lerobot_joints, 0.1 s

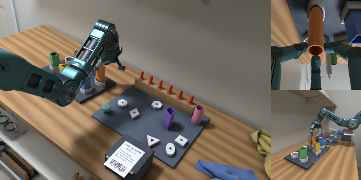R joints -7 37 86 2 -87 -126, 623 148 123, 7 57 -82, -82 51 28, 23, tips 0 -23 152, 19 11 151, -12 7 149. Torso joints 686. Base. Camera -79 -485 711, 68 41 -61, 58 -81 10
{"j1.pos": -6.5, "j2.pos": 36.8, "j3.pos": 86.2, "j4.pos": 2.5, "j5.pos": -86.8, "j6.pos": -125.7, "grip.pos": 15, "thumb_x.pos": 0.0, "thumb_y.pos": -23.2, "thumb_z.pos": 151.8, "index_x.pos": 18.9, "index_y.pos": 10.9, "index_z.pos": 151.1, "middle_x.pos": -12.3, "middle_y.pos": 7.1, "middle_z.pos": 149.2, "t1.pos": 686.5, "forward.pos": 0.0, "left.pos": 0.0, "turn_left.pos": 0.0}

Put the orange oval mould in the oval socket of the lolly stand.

{"j1.pos": -6.5, "j2.pos": 36.3, "j3.pos": 85.6, "j4.pos": 2.5, "j5.pos": -85.7, "j6.pos": -125.8, "grip.pos": 5, "thumb_x.pos": 0.5, "thumb_y.pos": -14.0, "thumb_z.pos": 148.2, "index_x.pos": 10.9, "index_y.pos": 0.9, "index_z.pos": 146.1, "middle_x.pos": -12.0, "middle_y.pos": 7.3, "middle_z.pos": 148.9, "t1.pos": 686.5, "forward.pos": 0.1, "left.pos": 0.0, "turn_left.pos": 0.0}
